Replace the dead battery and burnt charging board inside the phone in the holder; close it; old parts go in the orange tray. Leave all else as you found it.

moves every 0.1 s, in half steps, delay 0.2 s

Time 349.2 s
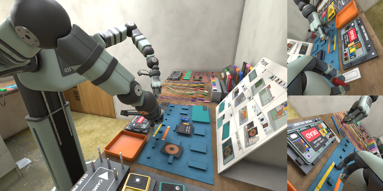C522 R506586375503600508539491592029t513511591i513567591m506537562r492534555e453490325 L512579436500600500488501599004t513471604i520453606m505454605r491464547e481486507

hold
hold
hold
hold
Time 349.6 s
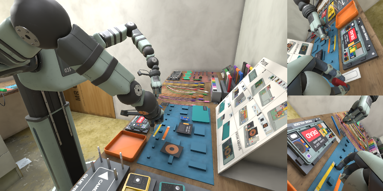C522 R506586375503600508539491592029t513511591i513567591m506537562r492534555e453490325 L512579436500600500488501599004t513471604i520453606m505454605r491464547e481486507

hold
hold
hold
R495482497 L488500482500504500500
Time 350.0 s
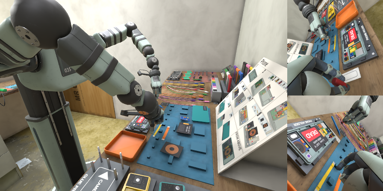C522 R506586375503600508539491592029t513511591i513567591m506537562r492534555e453490325 L512579436500600500488501599004t513471604i520453606m505454605r491464547e481486507

R494464491500502500500 L475500463498508500500
R483458469502512498500 L459502440496512501500
R469466444503522497500 L447502422497516503500
R460474423505530497500 L440502407495520503500
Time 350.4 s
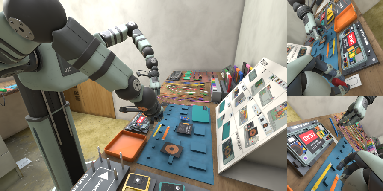C522 R505581373504600508542491590029t513511591i513567591m506537562r492534555e450485323 L508580429500600498493502600004t513471604i520453606m505454605r491464547e483486503

R455480412505536497500 L437504404494520501500
R452484408505538495500 L437504406492520502500e533516431
R451484411505536495500 L440502407492520502500t501490497m500502499e530518425
R451484411505536497500 L443504411492520502500t501492498i498508497e527520420
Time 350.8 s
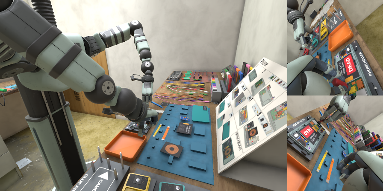C522 R497576355510599510563486577029t513511591i513567591m506537562r492534555e435480309 L496581409498600494508506600004t513471604i520453606m505454605r491464547e491487488

R453484410503536497500 L446504416494518501500e522518425
R456484414503536495500e406504456 L457502436494514501500m500502499
R457486420503534495500 L470500460496510501500i498507497
R466488440503526497500 L485500481
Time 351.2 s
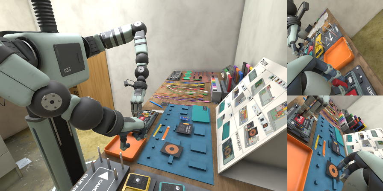C522 R487573336516598510580481557029t513511591i513567591m506537562r492534555e415480298 L485582392495599491520510597005t512471605i520454606m505453605r491464547e495490474

R477490462502516500500
R490496482500508500500
hold
hold
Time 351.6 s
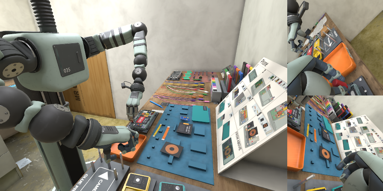C522 R482571326519598510587479545029t513511591i513567591m506537562r492534555e403481295 L483582389495599490522511597005t512471605i519454606m505453605r491464547e496491471

hold
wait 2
L499498504
R499496504 L501498506
hold
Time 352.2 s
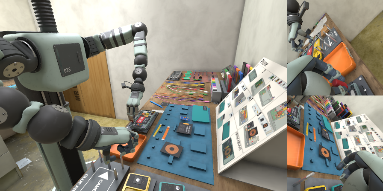C522 R482571326519598510587479545029t513511591i513567591m506537562r492534555e403481295 L483582389495599490522511597005t512471605i519454606m505453605r491464547e496491471

hold
hold
L499508496506500499500
L501518494510500498500
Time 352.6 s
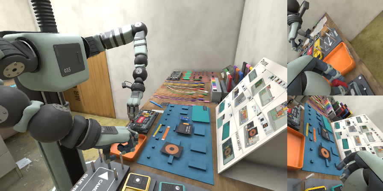C522 R482571326518598510587479545029t513511591i513567591m506537562r492534555e403481295 L483582390495599490522511597005t512471605i519454606m505453605r491464547e496491472

L499520494
L500516498
L498510502500500500500
L499502504
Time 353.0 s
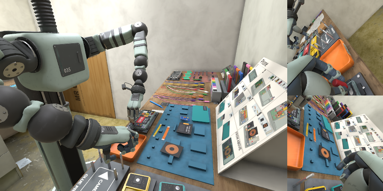C522 R482571326519598510587479545029t513511591i513567591m506537562r492534555e404481295 L484585388496600494522506597005t512471605i519454606m505453605r491464547e496492467

L499496504t502490497
L498486502t502489496i499508497m500503499
L498478502t502488496
R497498503 L498470502i498509496m500504498
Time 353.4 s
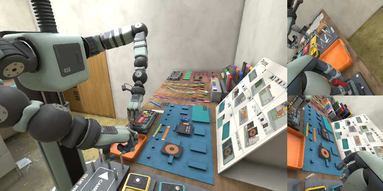C522 R482571326519598510587479545029t513511591i513567591m506537562r492534555e404481295 L484585388496600495522506597005t512471605i520453606m505453605r491464547e496491467

L497480505
hold
hold
hold
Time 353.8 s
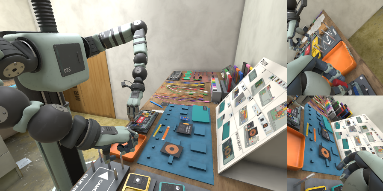C522 R482571326519598510587479545029t513511591i513567591m506537562r492534555e403481295 L483581389496600494522506597004t512470604i520453605m506453605r491464547e495488468

hold
L513498511
L530498522
L553498535
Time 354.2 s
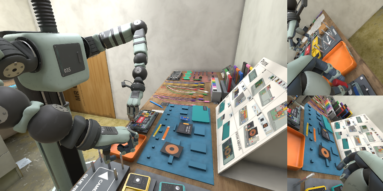C522 R482571326518598510587479545029t513511591i513567591m506537562r492534555e403481295 L484581389496600494522506597004t512470604i520453605m506453605r491464547e495488469

L570498547
L580498555
L585498557500498500500
L585498557
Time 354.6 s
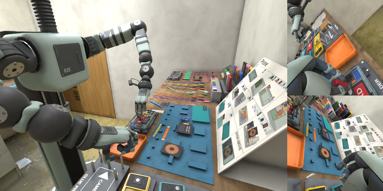C522 R482571326519598510587479545029t513511591i513567591m506537562r492534555e403481295 L496581396496600494522506597004t512470604i520453605m506453605r491464547e494488476

L587498558
L587498558
L582500555
L573508549
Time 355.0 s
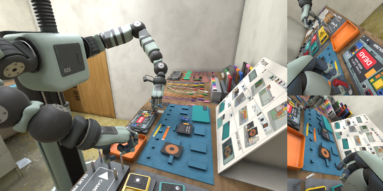C522 R482571326519598510587479545029t513511591i513567591m506537562r492534555e403481295 L515581408495600494521507597004t512470604i520453605m506453605r491464547e494490480

L558516540
L534524525500498500500
L514524509
L502516502
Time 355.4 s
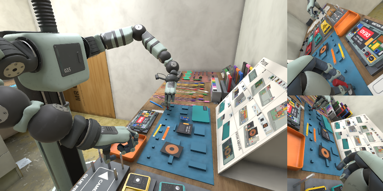C522 R482571326518598509587479545029t513511591i513567591m506537562r492534555e403481295 L529583418495600494521507597004t512470604i520453605m506453605r491464547e495495480

hold
hold
hold
Lt503489496m499505498
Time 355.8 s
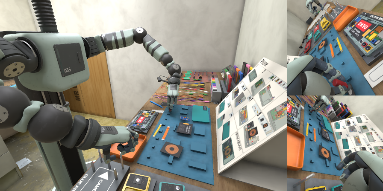C522 R482571326519598510587479545029t513511591i513567591m506537562r492534555e403481295 L530586418495600494521507598004t512470604i520453605m506453605r491464547e495496480

L497500503
L495504503500502500500
L495506503
L495508503500502500500
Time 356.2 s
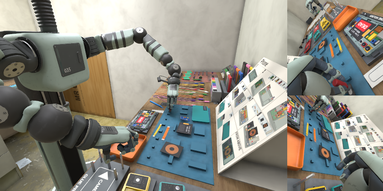C522 R482571326519598510587479545029t513511591i513567591m506537562r492534555e403481295 L530587418495600494521507598004t513471604i520454605m505454605r491464547e495496480

L497506503
L498506502
L498504500
hold
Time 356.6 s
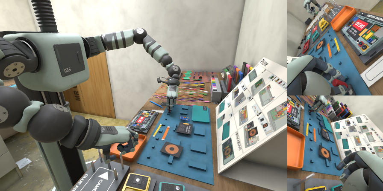C522 R482571326518598510587479545029t513511591i513567591m506537562r492534555e403481295 L529588419495600494522507597004t513471604i520453605m505454605r491464547e496497479

hold
L499504506486500503500
L501506512473500506500
L502506516467500508500t501489496
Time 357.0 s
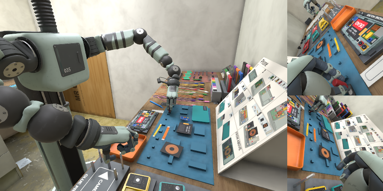C522 R482571326519598510587479545029t513511591i513567591m506537562r492534555e403481295 L529588418494599491522510597004t513471604i520454605m505454605r491464547e496499480

L502506518467500508500
L502506518467500508500
L502508518467500508500t500491497
L502508518467500508500
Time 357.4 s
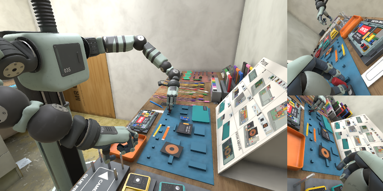C522 R482571326519598510587479545029t513511591i513567591m506537562r492534555e403481295 L530588420489594467521534592003t513469603i520452606m505453605r491464547e494510488

L502508518471500507500t500492498i498511496m500506497
L501510514481498504500
L500508508495498503500
L499498504504500501500
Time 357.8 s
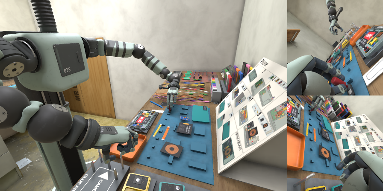C522 R482571326519598510587479545029t513511591i513567591m506537562r492534555e403481295 L530588422486585449520553583003t513467603i521452606m505452605r491464547e491522491

L496490501510500500500t500495498m500508496
L497484497514500497500
L497478495517500494500t501491497m500506497
L495482495514500497500
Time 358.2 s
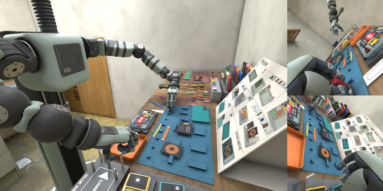C522 R482571326518598509587479545029t513511591i513567591m506537562r492534555e404481295 L530587422486588454520548586004t512471604i521454605m505454605r491464547e492517491

hold
hold
hold
L497502495513500495500
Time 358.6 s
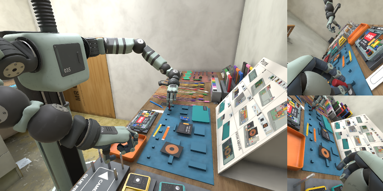C522 R482571326518598510587479545029t513511591i513567591m506537562r492534555e403481295 L530585421487591460520542588004t512471604i521455605m505454605r491464547e493512491

L495504489529500491500e511458477
L494502485535500492500
L493506485535500492500
L495506487533500492500
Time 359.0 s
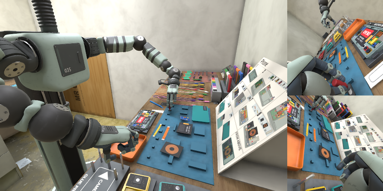C522 R482571326518598509587479545029t513511591i513567591m506537562r492534555e403481295 L530586420491596475522527594004t512471604i521455605m505454605r491464547e494505487

L496508491527500494500
L497510497516500496500
L496510501504500499500
L499506506486500501500
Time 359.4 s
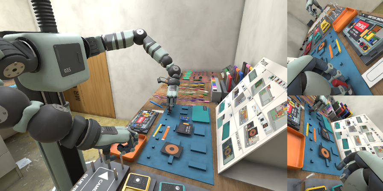C522 R482571326518598510587479545029t513511591i513567591m506537562r492534555e403481295 L529588418495600494523507597004t512471604i521455605m505454605r491464547e496498480

L501506514471500507500
L504506518463500508500
L504506519461500509500
L503506520461500509500
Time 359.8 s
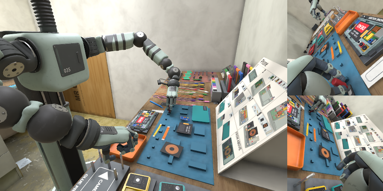C522 R482571326519598510587479545029t513511591i513567591m506537562r492534555e403481295 L529589419492597477522524595003t513469604i521454605m505453605r491464547e495505485

L503508520461500509500
L503510520463500508500
L503510520465498508500
L500510516477498505500t500493498i497511496
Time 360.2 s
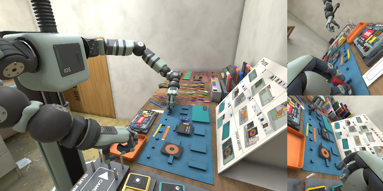C522 R482571326519598510587479545029t513511591i513567591m506537562r492534555e403481295 L530589421486587452520550584003t513468603i521453606m505452605r491464547e492520490

L498508511
L497500505502500502500
L498490502510500500500
L498482498516500496500
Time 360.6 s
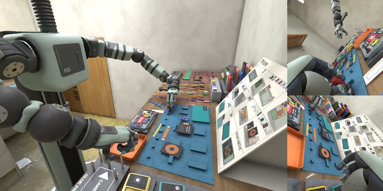C522 R482571326519598510587479545029t513511591i513567591m506537562r492534555e403481295 L530588422484581444518558579003t512468603i522454606m505452605r491464547e490526491

L495478495519500494500
L495482497514500497500t502490497i497508497
hold
hold
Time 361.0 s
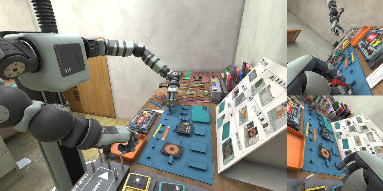C522 R482571326518598509587479545029t513511591i513567591m506537562r492534555e403481295 L530585421486587453520548585003t512470604i521455605m505453605r491464547e492516492

hold
L497500495512500497500
L493502489525500494500
L493502487533500490500
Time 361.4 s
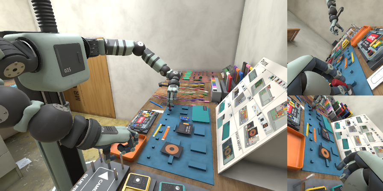C522 R482571326518598509587479545029t513511591i513567591m506537562r492534555e403481295 L530586421486589456520546587003t512470604i521455606m505453605r491464547e492514491

L493504489533500492500
L495504489533500492500
L495504489533498492500
L496506491527498494500e505468466
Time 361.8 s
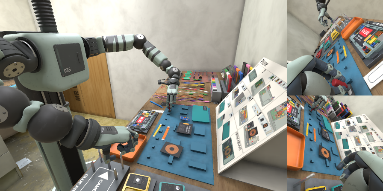C522 R482571326519598510587479545029t513511591i513567591m506537562r492534555e403481295 L529587419492597479522523595003t512470604i521455606m505453605r491464547e495502485

L497506495519500496500e504486474
L497508497
L498508500
L499508506488500503500
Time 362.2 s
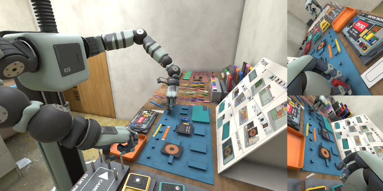C522 R482571326519598510587479545029t513511591i513567591m506537562r492534555e403481295 L529588418495600493522508597003t512470604i521455606m505453605r491464547e496498480

L501506512477500505500
L502506516469500507500
L502506516467500508500
L502506518467500508500t503491497i497510495
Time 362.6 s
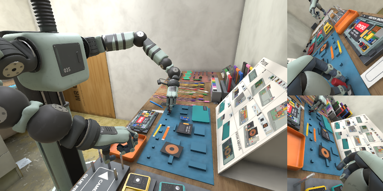C522 R482571326519598510587479545029t513511591i513567591m506537562r492534555e403481295 L529589419492598480522521595003t512470604i521454606m505453605r491464547e495504484

L502508518467500508500
L502508518469500507500
L502510518469500507500
L500510518469500507500
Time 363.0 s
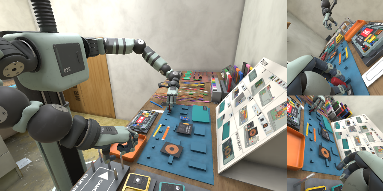C522 R482571326519598510587479545029t513511591i513567591m506537562r492534555e404481295 L530589420487590458520544587003t513468603i521453606m505452605r491464547e493516490

L500512518469498507500
L499512515481498506500t502493498m500508497
L498508509
L497500505504500499500
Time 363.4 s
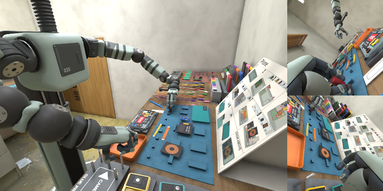C522 R482571326519598510587479545029t513511591i513567591m506537562r492534555e404481295 L530589422484579441518561577003t513468603i521453606m505452605r491464547e490528491

L497490503508500498500
L496482499516500496500
L495478495519500496500
L495482497514500497500t502489497i497509497m500504498
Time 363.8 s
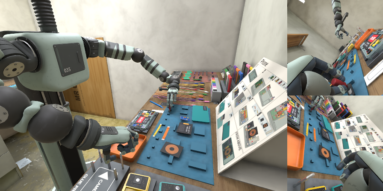C522 R482571326518598509587479545029t513511591i513567591m506537562r492534555e404481295 L530587422484582446518557580003t513471604i521455605m505454605r491464547e491523492

hold
hold
hold
L498506500
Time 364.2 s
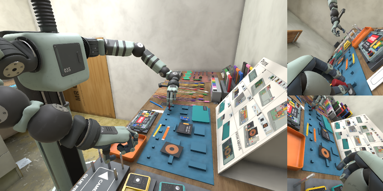C522 R482571326518598510587479545029t513511591i513567591m506537562r492534555e403481295 L530585422486586451519551584004t513470604i520454606m504454605r491464547e492517492

L498512498
L497512497
L497510497t501490497i498509496
L498508500
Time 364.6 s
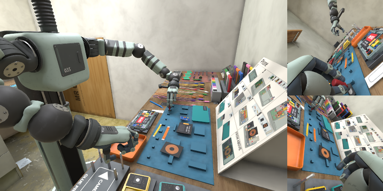C522 R482571326518598509587479545029t513511591i513567591m506537562r492534555e403481295 L530587421485586451519551584004t513470605i520454606m504454605r491464547e492519492

L498508502
hold
hold
hold
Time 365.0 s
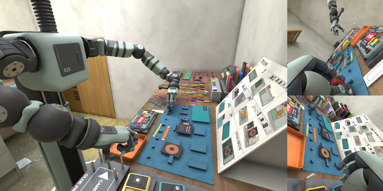C522 R482571326519598510587479545029t513511591i513567591m506537562r492534555e404481295 L530588421486586450519552583003t513469604i521453606m504453605r491464547e492520491

L498506500t500492497m501506497
hold
L498506498
L496506499m500505498
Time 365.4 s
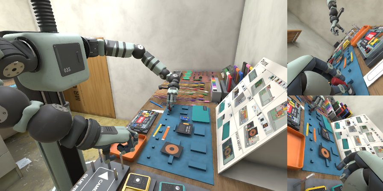C522 R482571326519598510587479545029t513511591i513567591m506537562r492534555e404481295 L530588421486586450519552583003t513469604i521453606m506453605r491464547e492520491

L496504499
hold
hold
L498504502
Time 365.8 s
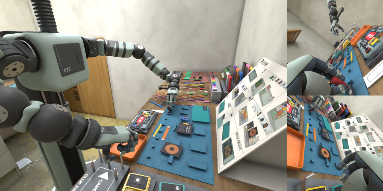C522 R482571326519598509587479545029t513511591i513567591m506537562r492534555e404481295 L530588420486586451519551584004t513469604i521453606m506453605r491464547e492520491

L499504504
L499506504
L499506506
L499508506
hold
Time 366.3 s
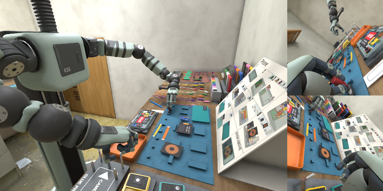C522 R482571326519598510587479545029t513511591i513567591m506537562r492534555e404481295 L530588420486586450519552583003t513469604i521453606m506453605r491464547e492520491

L499510504
hold
L499510504t499493498i497511495m499506497
hold
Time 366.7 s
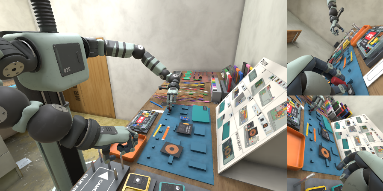C522 R482571326519598510587479545029t513511591i513567591m506537562r492534555e404481295 L530589421486586450520552583003t513468604i521452606m506452605r491464547e492521490

hold
Lt499494498m500507496
hold
L499502504
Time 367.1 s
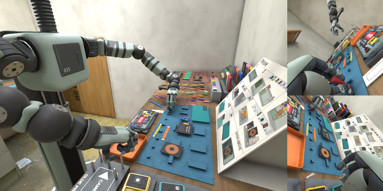C522 R482571326519598510587479545029t513511591i513567591m506537562r492534555e404481295 L530589421486586450520552583003t513468603i521452606m505452605r491464547e492521490

L498496502502500500500
L497492497511500495500m500506498
L496492493522500489500
L494494491529500485500
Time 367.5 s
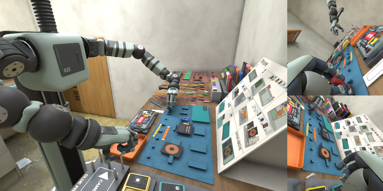C522 R482571326518598509587479545029t513511591i513567591m506537562r492534555e404481295 L530588421486586451520551584004t513469604i521453605m505453604r491464547e492518490

L492494492534500486500t501492498i498507498
L492494492534500486500t502490497i498507497
L494496493532500487500e506448472
L497498497519500492500
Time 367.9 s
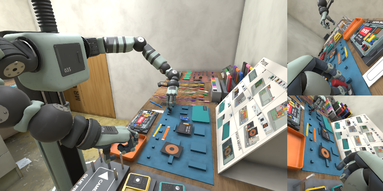C522 R482571326518598510587479545029t513511591i513567591m506537562r492534555e403481295 L529588419495596472524529593004t512471604i520455605m506453605r491464547e494503486

L498498498507500496500
hold
hold
L498502498508500498500
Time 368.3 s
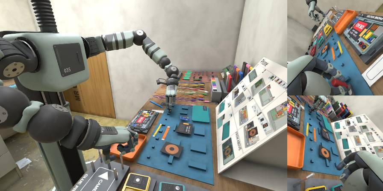C522 R482571326518598510587479545029t513511591i513567591m506537562r492534555e403481295 L529587419500599483525516595004t512471604i521455605m506453605r491464547e495499484

L497506495513500495500
L497504495509500496500
L496502499504500499500
Lt503489497
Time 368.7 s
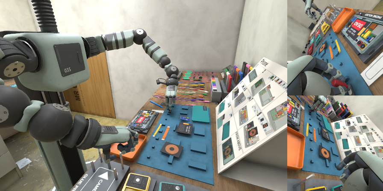C522 R482571326519598510587479545029t513511591i513567591m506537562r492534555e403481295 L529588418502599489525510596004t512471604i521455605m506453605r491464547e495497481

hold
hold
hold
hold
